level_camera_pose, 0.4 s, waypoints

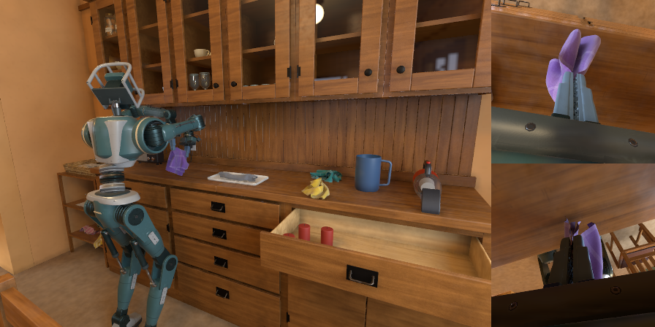R -403 287 1758, -9 91 -40, 86 -13 -49, 3. L -461 223 1663, 1 100 0, -83 0 55, 2. Base. Camera 599, -1 20 98, 100 3 0
R399572690491591460586487451003 L385556666501600500417500555002 B500500500

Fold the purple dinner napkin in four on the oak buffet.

R400570690482594472584500446003 L385556666501600501417501555000
